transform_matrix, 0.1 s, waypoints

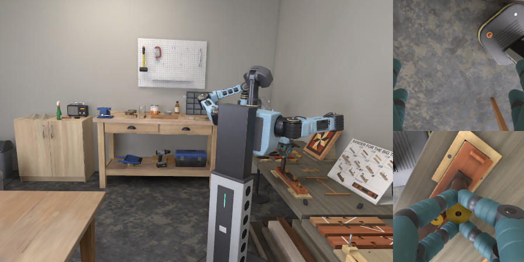R 382 -85 148, -1 -1 -100, 98 -20 0, 0, tips 19 -7 131, 19 6 131, -19 7 131, -19 -6 130. L 389 247 353, 0 0 -100, -65 -76 0, 112, tips 18 66 131, 19 -66 131, -19 -66 131, -19 66 131. Base. Camera -1318 -747 660, 75 63 -21, 65 -76 4
right matrix: 0.198 0.980 -0.006 0.382 0.980 -0.198 -0.005 -0.085 -0.006 -0.005 -1.000 0.148; gripper: 0.000; thumb: 0.019 -0.007 0.131; index: 0.019 0.006 0.131; middle: -0.019 0.007 0.131; ring: -0.019 -0.006 0.130
left matrix: 0.757 -0.654 0.000 0.389 -0.654 -0.757 0.002 0.247 -0.001 -0.001 -1.000 0.353; gripper: 0.112; thumb: 0.018 0.066 0.131; index: 0.019 -0.066 0.131; middle: -0.019 -0.066 0.131; ring: -0.019 0.066 0.131
base: 0.000 0.000 0.000

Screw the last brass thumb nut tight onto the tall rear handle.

right matrix: 0.782 0.624 0.000 0.382 0.624 -0.782 0.000 -0.085 0.000 0.000 -1.000 0.149; thumb: 0.019 0.003 0.127; index: 0.019 -0.008 0.125; middle: -0.019 -0.007 0.124; ring: -0.019 0.006 0.125
left matrix: 0.762 -0.648 -0.001 0.389 -0.648 -0.762 0.002 0.248 -0.002 -0.001 -1.000 0.353; gripper: 0.111
base: -0.001 -0.001 0.000
